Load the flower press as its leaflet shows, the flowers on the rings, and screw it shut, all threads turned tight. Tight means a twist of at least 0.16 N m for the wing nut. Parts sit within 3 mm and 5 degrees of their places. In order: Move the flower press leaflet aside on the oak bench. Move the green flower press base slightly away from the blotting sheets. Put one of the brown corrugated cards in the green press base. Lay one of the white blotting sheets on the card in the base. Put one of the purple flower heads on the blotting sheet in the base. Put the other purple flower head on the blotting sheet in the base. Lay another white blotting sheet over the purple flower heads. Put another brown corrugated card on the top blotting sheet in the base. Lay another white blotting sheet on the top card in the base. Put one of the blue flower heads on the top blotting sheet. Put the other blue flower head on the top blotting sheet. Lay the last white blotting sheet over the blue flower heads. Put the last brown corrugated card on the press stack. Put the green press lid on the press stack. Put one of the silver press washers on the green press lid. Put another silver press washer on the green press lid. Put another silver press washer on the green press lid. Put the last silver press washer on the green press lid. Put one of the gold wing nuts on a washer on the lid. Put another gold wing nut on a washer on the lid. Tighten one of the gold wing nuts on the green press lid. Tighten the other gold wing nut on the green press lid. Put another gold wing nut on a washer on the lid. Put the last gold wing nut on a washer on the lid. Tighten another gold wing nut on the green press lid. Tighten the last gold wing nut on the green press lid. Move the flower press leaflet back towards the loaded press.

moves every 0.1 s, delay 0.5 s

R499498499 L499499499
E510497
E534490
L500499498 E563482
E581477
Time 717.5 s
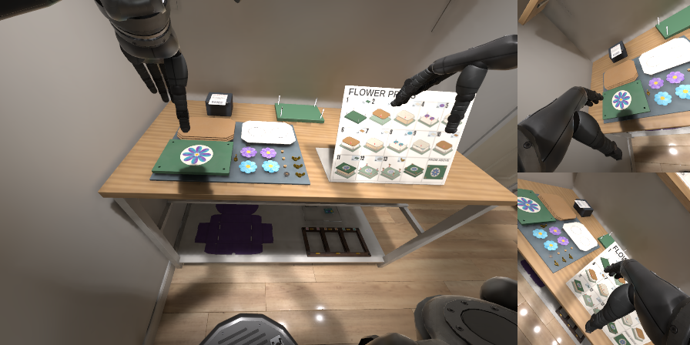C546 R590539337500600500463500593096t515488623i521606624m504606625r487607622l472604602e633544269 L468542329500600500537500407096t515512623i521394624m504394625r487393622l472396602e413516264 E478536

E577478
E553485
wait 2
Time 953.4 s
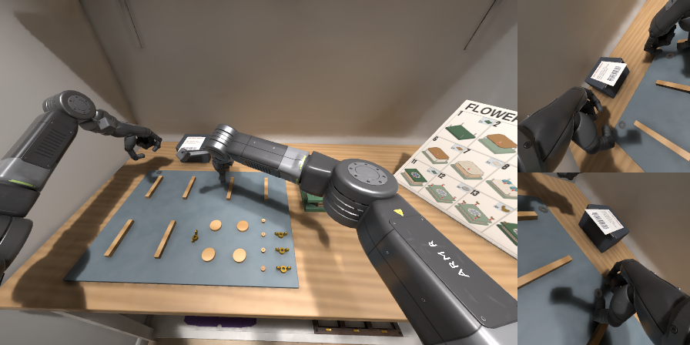C541 R468606368499600502468498595017t517524607i517569608m506544574r490540566l479539560e546559303 L407589376501600502448502414017t517475606i517431608m506457575r490460566l479461560e392566283 E500530

hold
Rt500503500i500497500
Rt500505500i500495500
hold
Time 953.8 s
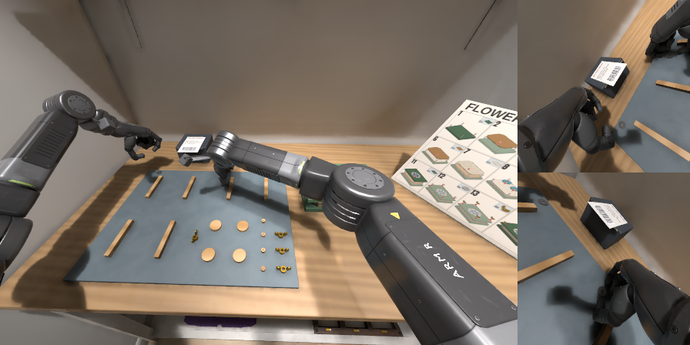C541 R468610368499600502468498595017t517524607i517569608m506544574r490540566l479539560e546561303 L407589375501600502448502414017t517475606i517431608m506457575r490460566l479461560e392566282 E500530

Ri501495500
Ri501495500
Rt500502500i500495500
Rt500503500i500495500
Rt500503500i500495500
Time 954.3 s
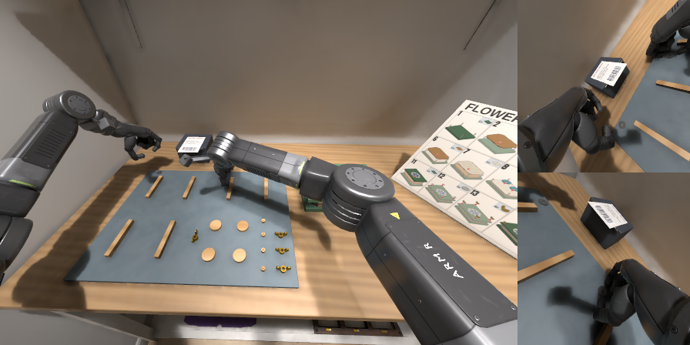C541 R468610368499600502468498595013t517527606i517567608m506544574r490540566l479539560e546561303 L406589376501600502448502414017t517475606i517431608m506457575r490460566l479461560e392566283 E500530

R501500499t500499500i500499500
Rt501502498i501498498m500500498r500501498l500500499
R501500499t501503498i501497498m500500497r500500497l500500497
R501495499t501504499m500500497r500500497
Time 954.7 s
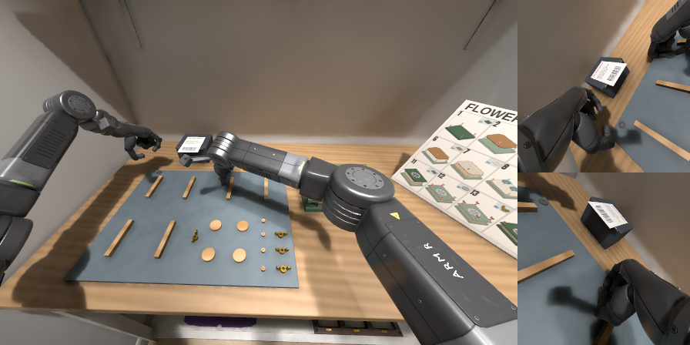C541 R468610368499600502468498595007t517530606i518561607m506544574r490540566l479539560e546561303 L406589376501600502448502414017t517475606i517431608m506457575r490460566l479461560e392566283 E500530

R501488499t500503499i500496499m500500497r500500497l501500497
R500476499i500495498m500500497r500500497
R501466498m500500497r500500497l501501498
R501459498e496477499
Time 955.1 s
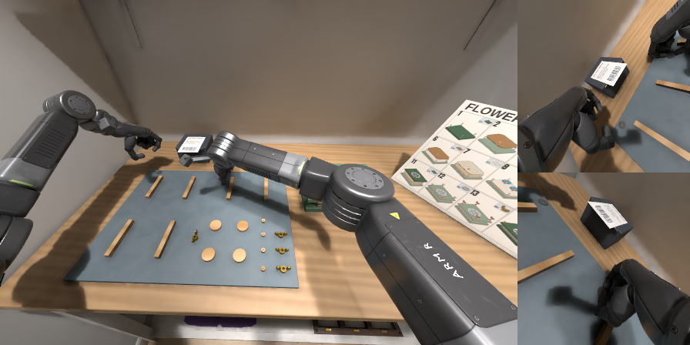C541 R468610368499600502468498595006t518531606i518560607m506544573r490540565l479539559e546561303 L406589376501600502448502414017t517475606i517431608m506457575r490460566l479461560e392566283 E500530

R501458498m500500497r500501498l500501498 L501500499
R501465499 L501508499
R501477499 L501518499
R501489500m500501498r500501498l500501499 L501527499
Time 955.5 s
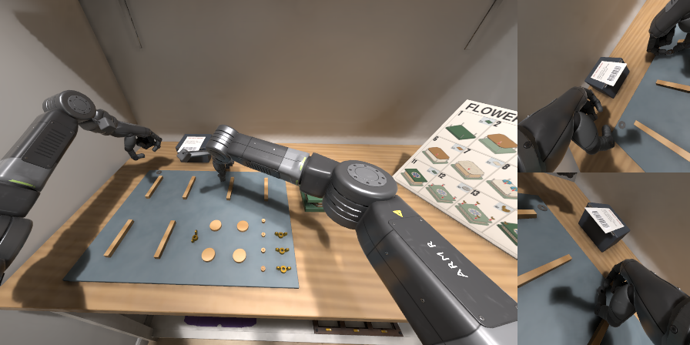C541 R468605368499600502468498595005t518532607i518560608m506544569r490540561l479539555e546559303 L407589375501600502448502414017t517475606i517431608m506457575r490460566l479461560e392566282 E500530

L501531499
R501498499 L501528499
L501520499
R502498498 L502509499
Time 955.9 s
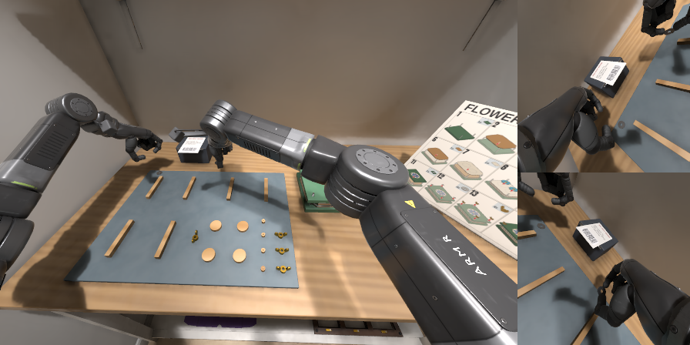C541 R468591368499600502468498595005t518532607i518560608m506544566r490541559l479540553e545551303 L406591376501600501448502414017t517475606i517431608m506457575r490460566l479461560e392567283 E500530

L502503498
hold
hold
hold
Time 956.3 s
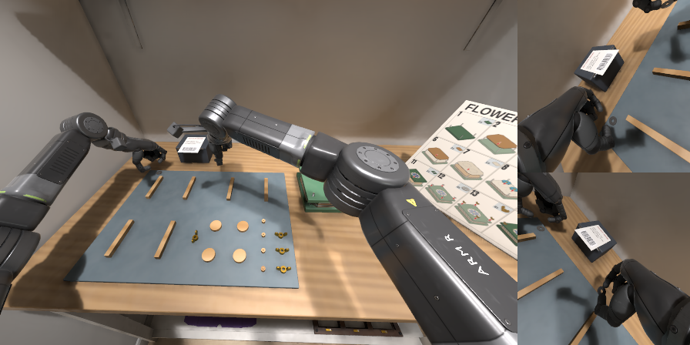C541 R468589368499600502468498595006t518532607i518560608m506545564r490542557l479541552e544550303 L406603376501600501448502414017t517475606i517431608m506457575r490460566l479461560e392572281 E500530

L502502499
L503506500
L503509500
L502510499
L501509498
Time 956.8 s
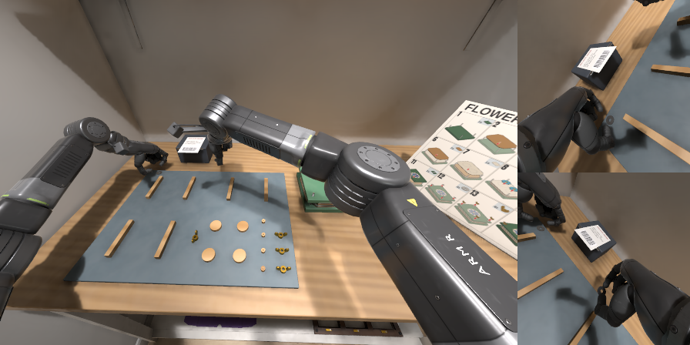C541 R468589368499600502468498595006t518532607i518560608m506545564r490542557l479541552e545550303 L407605376501600502448502414017t517475606i517431608m506457575r490460566l479461560e392574280 E500530

L501508498
L500504499
hold
L501501499
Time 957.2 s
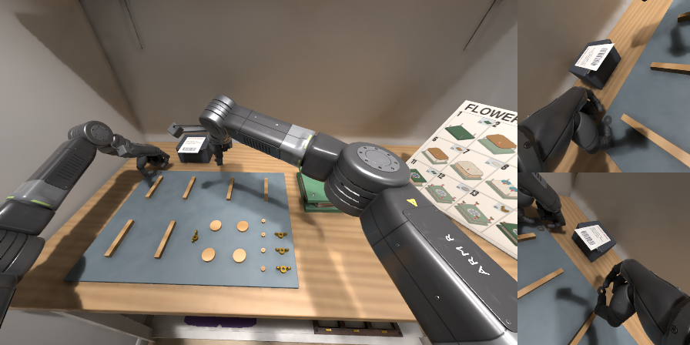C541 R468589368499600502468498595006t518532607i518560608m506545564r490542557l479541552e545550303 L407608376501600501448502414017t517475606i517431608m506457575r490460566l479461560e392575280 E500530

Rt499503498r499501500 Lt500497500i500503500
Lt500495500i500505500
Rt499502498i501496498
Rt499501499i501497499m500500502r500500501l500499501 Li500505500
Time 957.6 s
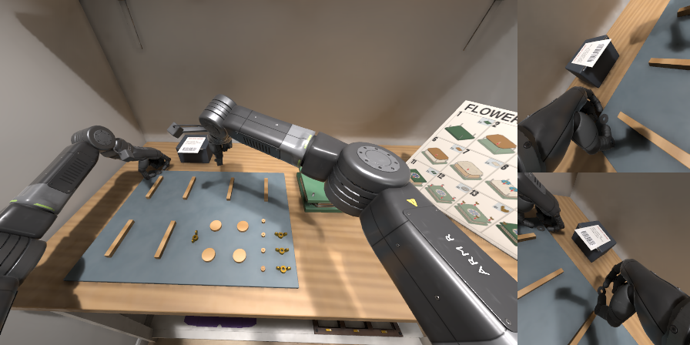C541 R468589368499600502468498595006t518532607i518560608m506545564r490542557l479541552e545550303 L407610376501600502448502414017t517475606i517431608m506457575r490460566l479461560e392577280 E500530

Rm500499503r500499502 Li500504501
Rl501499502 Lt500498501i500504501
Lt500497501i500504501
Lt500497500i500505500
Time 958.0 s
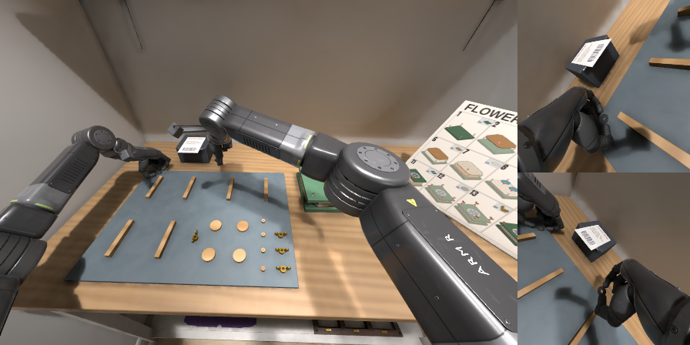C541 R468589368499600502468498595006t517532607i518560608m506545564r490542557l478541552e544550303 L407610376501600502448502414013t517473606i517433607m506457575r490460566l479461560e392577280 E500530

Lt500501500i500501500
Lt501498498i501503498m500500498r500500499l500499499
Lt501497498i501504498m500500497r500500497l501500497
Lt501496498m500500497l501500497
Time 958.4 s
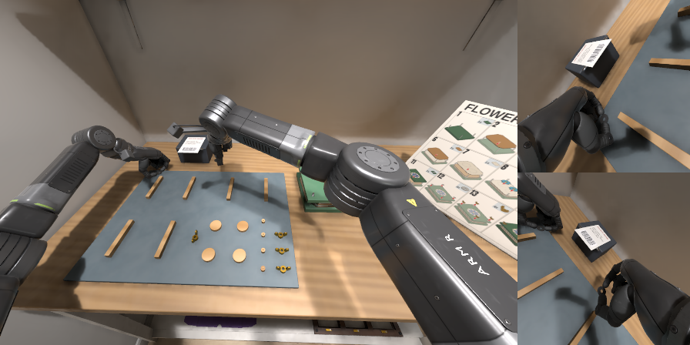C541 R468589368499600502468498595005t517532607i519560608m506544567r490541559l479540554e544550303 L407610376501600502448502414007t517470606i518439608m506457574r490460566l479461560e392577280 E500530

Lm500500497r500500497l501500497
Lm500500497r500500497l500500497
hold
Lm500500497r500499497l500499498
L501498499
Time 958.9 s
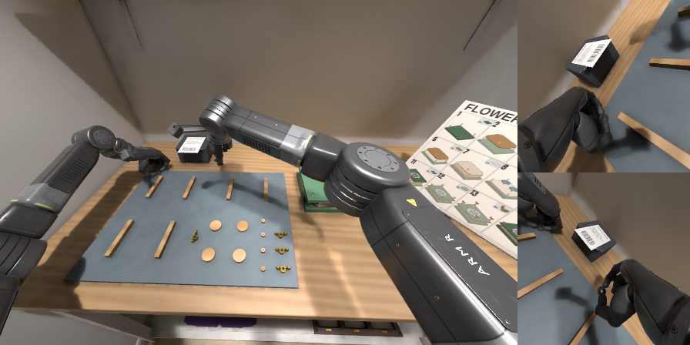C541 R468589368499600502468498595005t517532607i519560608m506544567r490541560l479540554e544550303 L407610376501600502448502414006t517469606i518439608m506457573r490460564l479461558e392577280 E500530

L501492499m500500497r500499498l500499498
L501481499
L501468498
R503498497 L502461496t500498499m500499499r500498499l500499500
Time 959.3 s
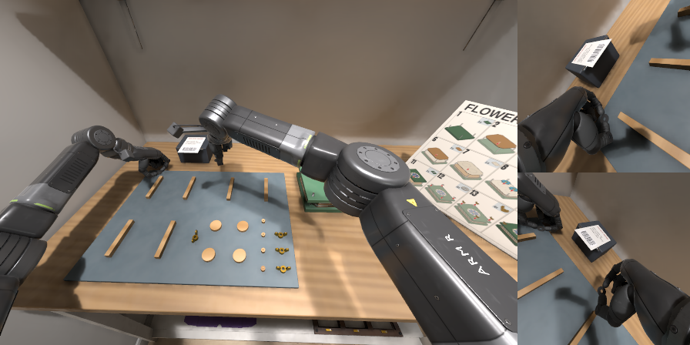C541 R468589368499600502468498595005t517532607i519560608m506544567r490541560l479540554e544550303 L407610376501600502448502414006t517469606i518439608m506457569r490460561l479461555e392577280 E500530

R505498495 L505458494t499499499i500504498m500499500r500499500e499481505
R512499489499500500500 L513462488499500501500m500500501r500500501l501500501e496483500
R521498479497499499500 L524471477497500502500t500499499m500500502r500501502l501501502
R531498474496497498500 L536482470496500502500i501504498m500500502
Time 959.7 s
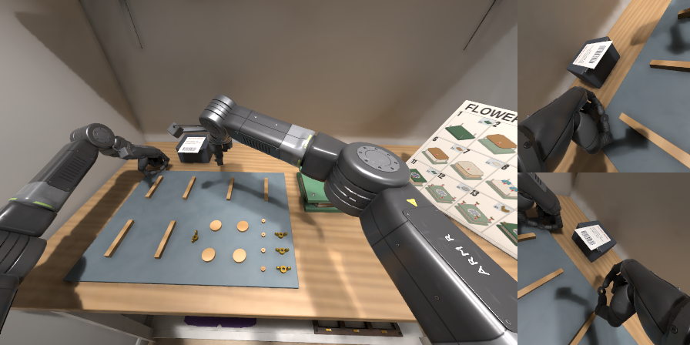C541 R468589368499600502468498595005t517532607i519560608m506544567r490541560l479540554e545550303 L407608376501600501448502414006t518468606i518439608m506457566r490459558l478460553e392575280 E500530

R538497475495496498500 L544491470495500502500
R544498484494496498500e541499499 L550496479494500503500
R548498495493496497500i500496498 L555498489494500503500
R550497504493496497500t500503498i500494497 L557497498494500503500t500498499i501505498
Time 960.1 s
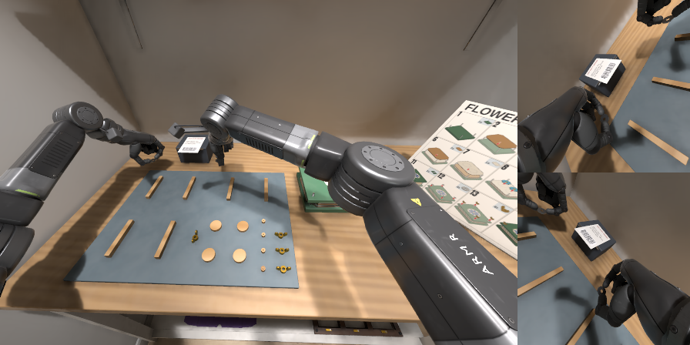C541 R470589367500600502468498595005t517532607i519560608m506544567r490541560l479540554e548550303 L409593374501600501448502414006t517469606i518439608m506456565r490458558l478459553e391569281 E500530

R549497508493496497500i501494497m500500499r500501499l500501499 L558496503494500503500m500500499r500499499l500500499
R549497510493496497500t500502499i501495498 L557497505493500504500t500499499i500504498
R549497510493496497500i501496498m500501500 L557497505494500504500e539488528
R549496510493496497500m500500501r500499501l501499501 L556497504494499504500m500500501r500500501l500500501
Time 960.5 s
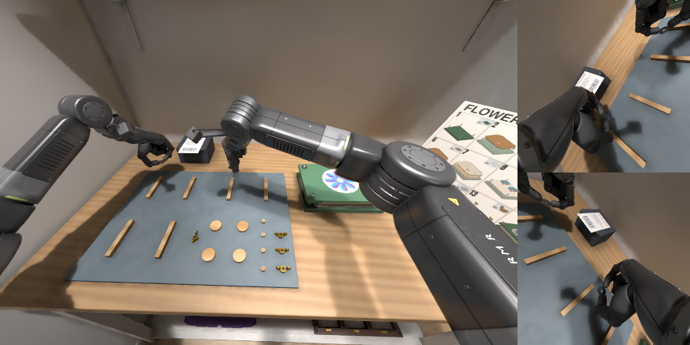C541 R484589358502600496464504593005t517532607i519560608m506544567r490541560l479540554e564550304 L424589364497600495448495414006t518469607i518439608m506456567r490459560l479460554e389569279 E500530

R550497510493495497500t500502498e517497495 L556497504495499504500
R546497510494496497500 L553496504495500503500
R542497509495497498500 L547497503496500503500
R531498506496497498500 L536498502497500502500
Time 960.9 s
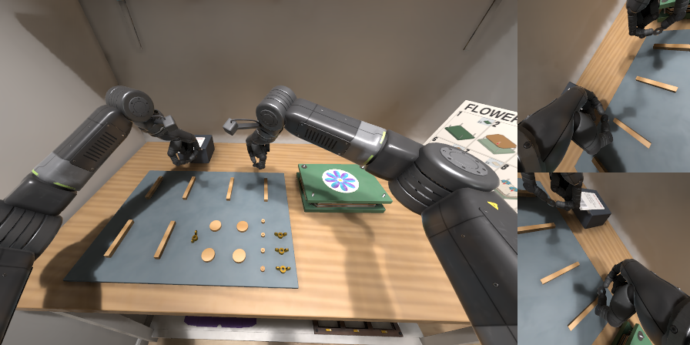C541 R503588360507599487459515590005t517532607i518560608m506544566r490542559l478541554e575550302 L446588364492599487449485415006t517469607i518439608m506456567r490458559l479460554e401567289 E500530

R522498504 L525499501498500501500
R512498502499499499500 L515498500499500501500
R506498500 L506498500
L502498499500500500500
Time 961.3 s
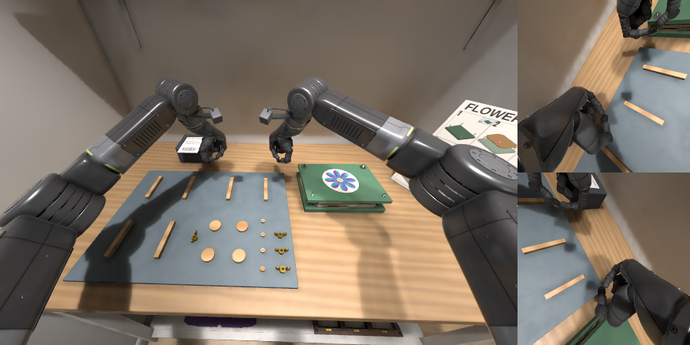C541 R522587364512597479455524586005t517532607i518560608m506544567r490541560l479540554e582550300 L468587366488597479451475417007t517469607i518439608m506456567r490458560l478460554e417562298 E500530

hold
hold
hold
hold
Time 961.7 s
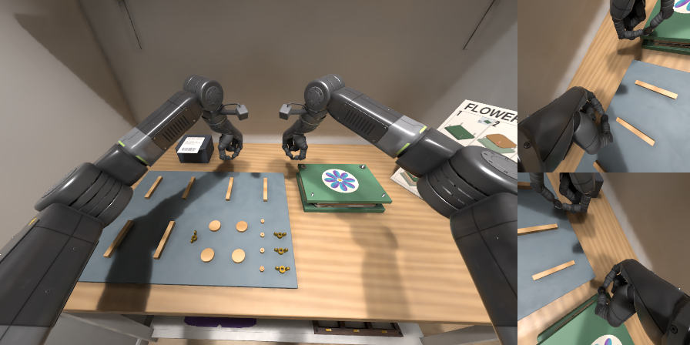C541 R531587367514596475453528583005t517532607i518560608m506544567r490541560l479540554e585550299 L479587367485596475451471418007t517469607i518439608m506456567r490458560l478460554e427560302 E500530

R499499499 L498500499
R498499499
hold
hold
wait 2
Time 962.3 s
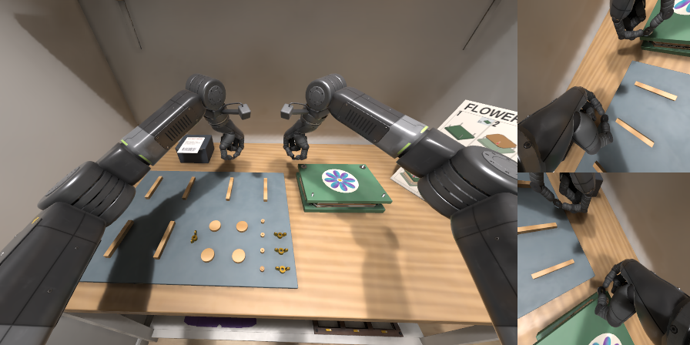C541 R532587367514596475453529583005t517532607i518560608m506544567r490541560l479540554e585550299 L479586367485596475451471418007t517469607i518439608m506456567r490458560l478460554e428560302 E500530

B497494500
B492484500
B486472500
B480461500
B475452500
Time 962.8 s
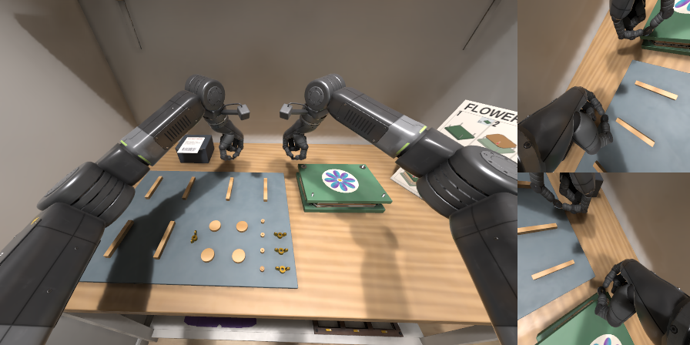C541 R532587367514596475453529583005t517532607i518560608m506544567r490541560l479540554e585550299 L479587367485596475451471418007t517469607i518439608m506456567r490458560l478460554e428560302 E500530

B472446500
B470441499
R500500499 B470440499
B470440499
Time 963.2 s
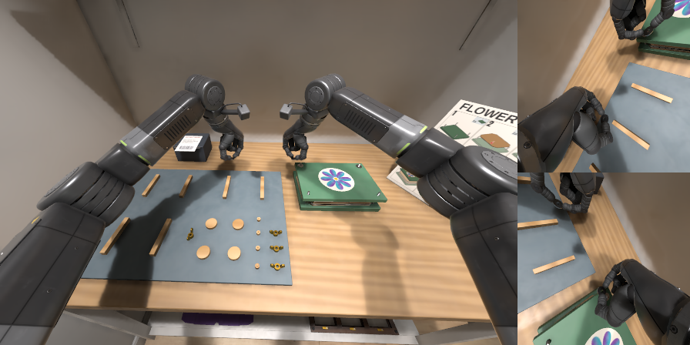C541 R532587366514596475453529583005t517532607i518560608m506544567r490541560l479540554e587550298 L479587366486596475451471418007t517469607i518439608m506456567r490458560l478460554e429560301 E500530

B472444500
B474449500
B478457500
B483468499
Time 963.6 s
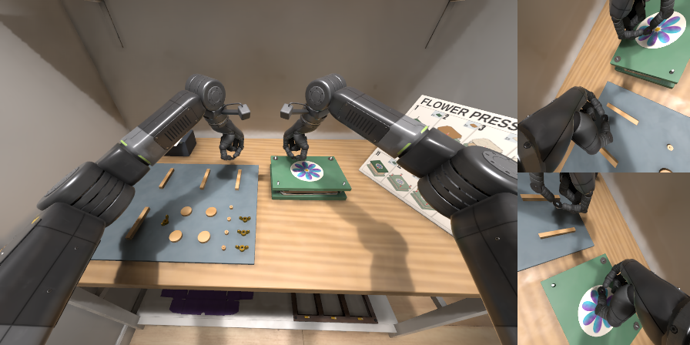C541 R532586367514596475453528584005t517532607i518560608m506544567r490541560l479540554e585550299 L479587367485596475451471418007t517469607i518439608m506456567r490458560l478460554e428560302 E500530

B489478500
hold
hold
hold
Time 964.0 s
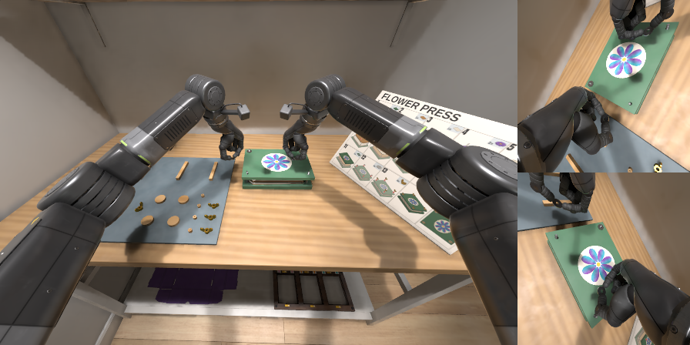C541 R531587367514596475453528583005t517532607i518560608m506544567r490541560l479540554e584550299 L479587367485596475451471418007t517469607i518439608m506456567r490458560l478460554e427560302 E500530

hold
R503497497500500500500
hold
R500499499
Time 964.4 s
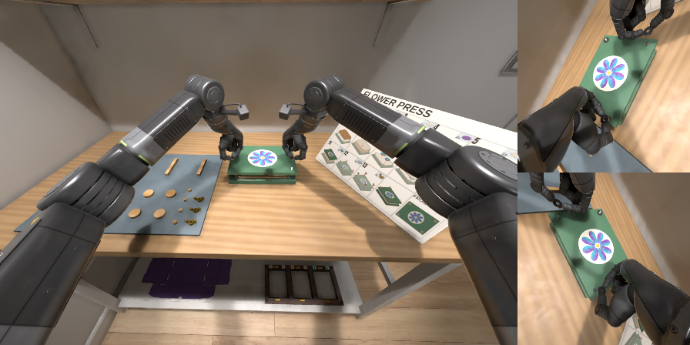C541 R531587367514596475453528583005t517532607i518560608m506544567r490541560l479540554e583550300 L478587367485596475451471418007t517469607i518439608m506456567r490458560l478460554e427560302 E500530

hold
hold
hold
hold
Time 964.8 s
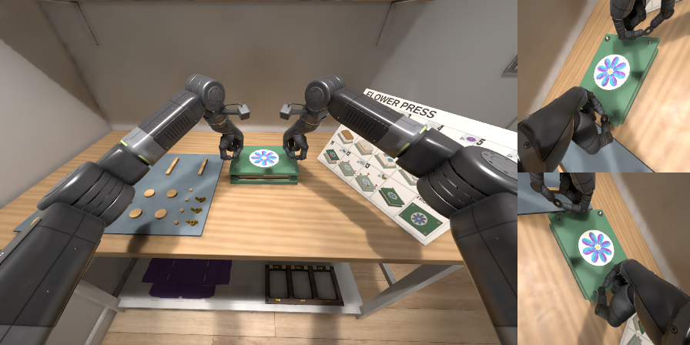C541 R532587367514596475453529583005t517532607i518560608m506544567r490541560l479540554e585550299 L479587367485596475451471418007t517469607i518439608m506456567r490458560l478460554e428560302 E500530

hold
hold
hold
hold
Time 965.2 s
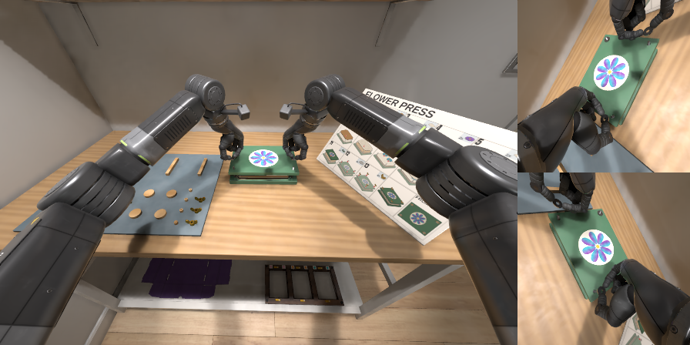C541 R532587367514596475453529583005t517532607i518560608m506544567r490541560l479540554e585550299 L479587367485596475451471418007t517469607i518439608m506456567r490458560l478460554e428560302 E500530

hold
R500502499499500499500 L500502499499500501500
R500506499497500498500 L501506499498500501500
R500512499496500498500 L502511500496500502500
R501515500495500498500 L503515500495500503500
R501514500497500498500 L502514499
R500511499 L501511499
R500507498 L500506499
R500504498 L500504498
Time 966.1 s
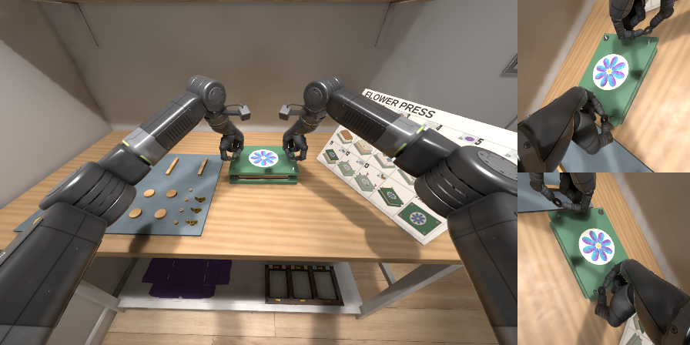C541 R532587367515595474453530583005t517532607i518560608m506544567r490541560l479540554e583550300 L479587367485595474452470418007t517469607i518439608m506456567r490458560l478460554e429560302 E500530

R500502499 L500502498
L499502499
R500500498 L499500499
R501500497 L498500497
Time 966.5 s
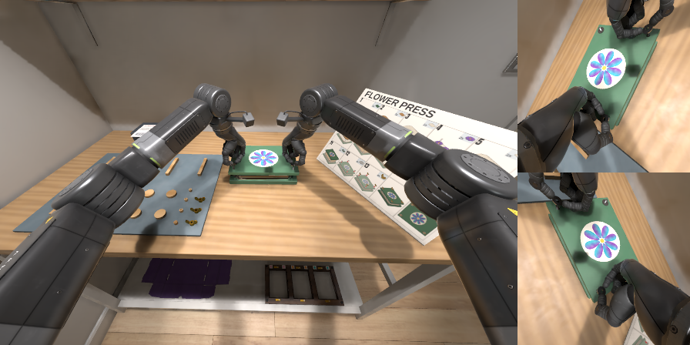C541 R532594367517593469454536581005t517532607i518560608m506544567r490541560l479540554e581552300 L480593367482593469452464420007t517469607i518439608m506456567r490458560l478460554e432561302 E500530

R501499496 Lt499498499
R501499496 L498499496
R501499497501500501500 L498499496501500499500
R501499497503500502500 L498499496504500498500t501498499
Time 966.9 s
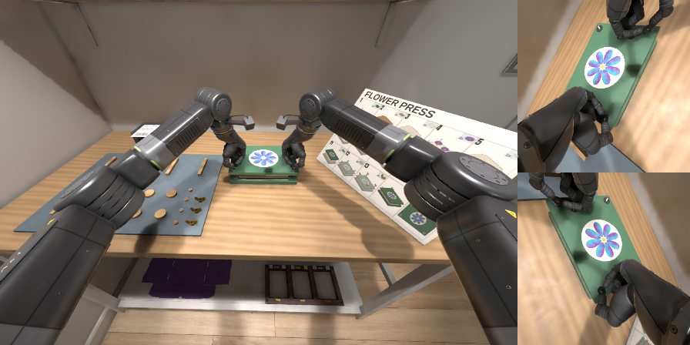C541 R532595367517594469454535581005t517532607i518560608m506544567r490541560l479540554e582553300 L480595367482594470452465420007t517469607i518439608m506456567r490458560l478460554e431563302 E500530

R500499498508500504500 L499499497508500495500
R500499498511500506500i501494497 L499500498511500493500i501505498m500500499r500500499
R500499498512500507500t500502499 L500500498511500493500t500498499i501506498l500500499
R500500499512500507500m500500499r500501499l500501499 L500501499511500493500m500500498r500500498l500499498
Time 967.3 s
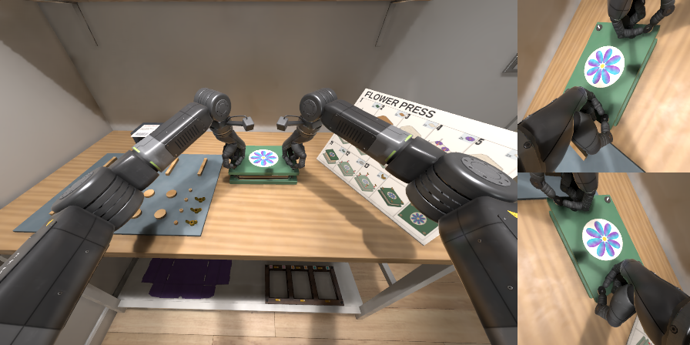C541 R532595366517594469454535581005t517532606i518561608m506544567r490541560l479540554e583554300 L479595366482594470452465419006t517469607i518439608m506456567r490458560l478460554e431563302 E500530

R500501499511500506500 L500502499510500494500
R500502499509500505500r500501498 L499503499509500494500
R500502499507500504500 L500501498508500495500
R500501499505500504500i501496498e509503495 L500501498506500497500i501504498
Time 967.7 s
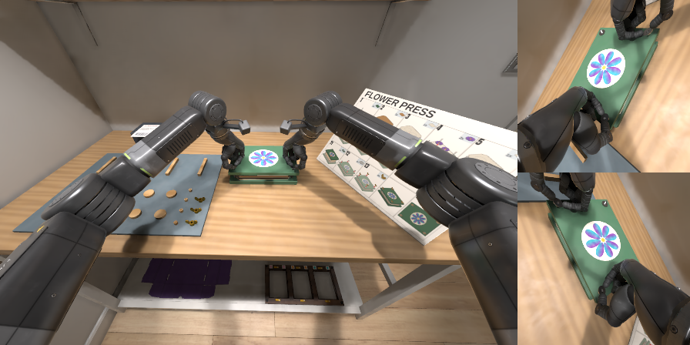C541 R532596366513597478452526584005t517532606i518561608m506544567r490541560l479540554e588555298 L479595366487597478451475417005t518468606i518439608m506456567r490458560l478460554e424566300 E500530

R500500498t500501499i500499499r500500501 L500501498503500498500t500499500i500501500
R500500498501500501500t500499500i500501500 L500500499t500501500i500499500
Rt500498500i500502500 Lt500502500i500498500
Rt500497500i500502500 Lt500503500i500497500
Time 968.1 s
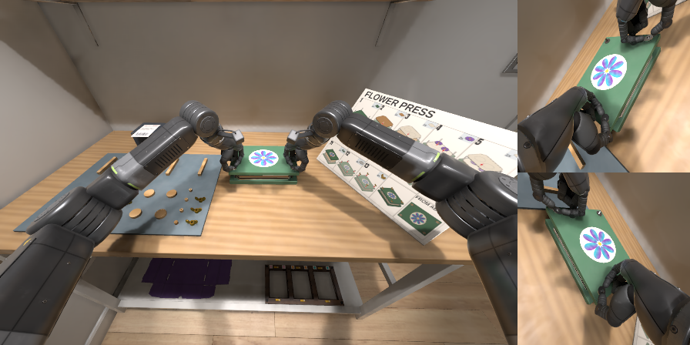C541 R532597367505600492451509587005t517532607i518560608m507544566r490542559l478541554e596559295 L480597367495600492449491414005t518468606i518440608m506456565r490458558l478459553e417572297 E500530

Rt500494501i499507500m500500503r500500502l500500502 Lt500503500i499497500
Rt500495500i499507500m500500505 Lt500505500i499494500m500500501r500500501l500501501
Rm500500506 Li499494500m500501505r500501504
Rm500500504r500500502l500500502 Li500496499m500500506r500501504l501502503
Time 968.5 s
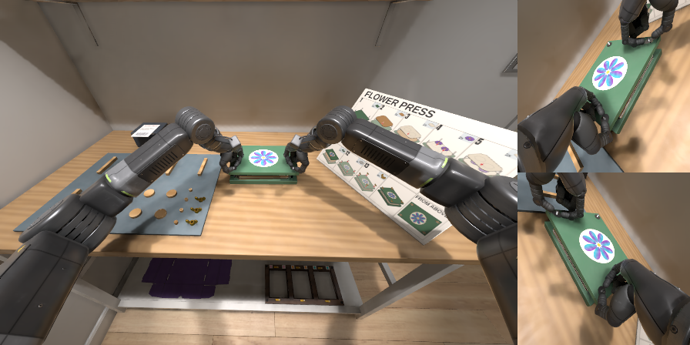C541 R532597367501600497451503587005t517532607i518560608m507544566r490542559l478541553e599560293 L480597367499600497449497414006t517468607i518440609m506456565r490458558l478459553e415574296 E500530

Rm500500503 Li500498499m500500506r500501504l501502503
R499498499r500500502 Lm500500504r500501504l501502503
R499494499r500500502l500500501 L500495499r500500502l500500502
R500490499 L500490499r500500502l500500502
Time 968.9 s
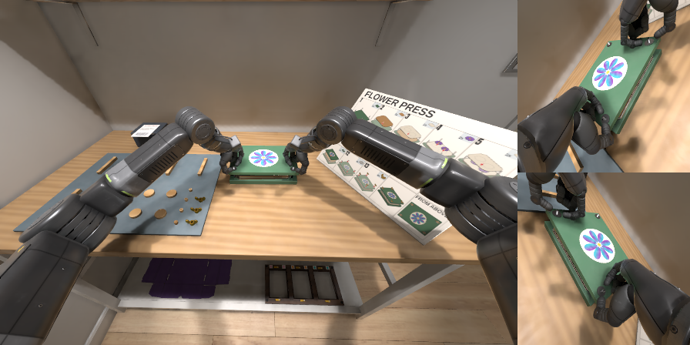C541 R532597367501600497451503587015t517526607i518567608m506544569r490542561l478541555e599560293 L480597367499600497449497414012t517472606i517435608m506456566r490458558l478459553e415574296 E500530

R500484500r500499501 L500484499
R500482499r500499501l500499501 L499481499l500500501
R500482499 L499482499l500499501
R500487499r500499501 L499486499
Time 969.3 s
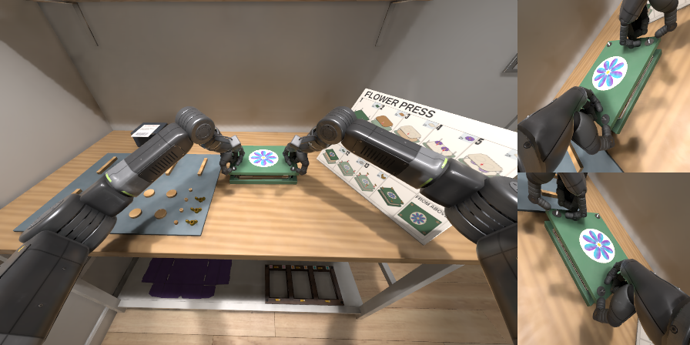C541 R532597367501600497451504587016t517525607i517569608m506544574r490542563l478541557e599560293 L480597367499600497449497414016t517475606i517431607m506457573r490460564l479462556e415574296 E500530

R500492499l501500501 L500492499
R500496499 Le500495501
hold
Rl500499501
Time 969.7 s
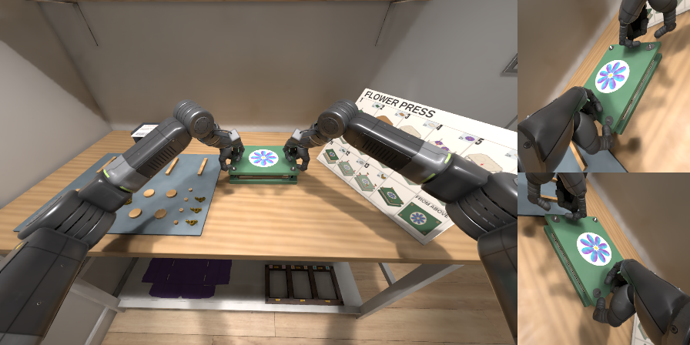C541 R532592367501600497451503587016t517525607i517569608m506544574r490541565l478540558e599558293 L480592367499600497449497414016t517475606i517431607m506457574r490460566l479462558e415572297 E500530

hold
R500497499 L500497499
R500494499 L500495499
R499492499 L500492499
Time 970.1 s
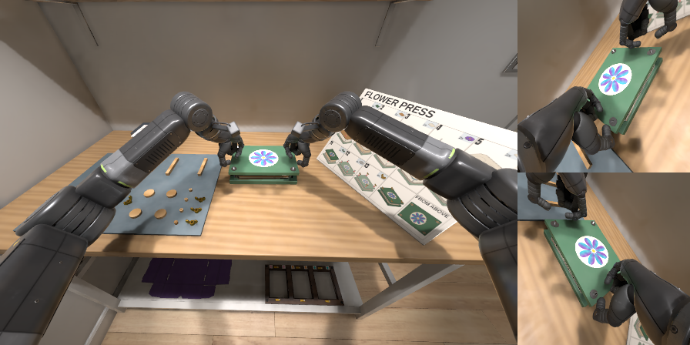C541 R532589367501600497451504587016t517525607i517569608m506544574r490540566l478540559e598556293 L480589367499600497449497414016t517475606i517431607m506457574r490460566l478461559e416570297 E500530

R499492499 L500491499
R500493499 L500493499
L500496499
hold
hold
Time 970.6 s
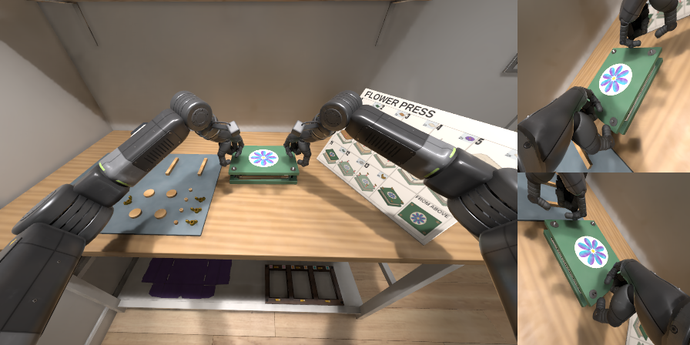C541 R532588367501600497451504587016t517525607i517569608m506544574r490540566l478539560e598556293 L480588367499600497449497414016t517475606i517431607m506457574r490460566l478461559e415569297 E500530

hold
Rt500500501i499501502
Rt501495508i498508510
Rt500482516i497522516
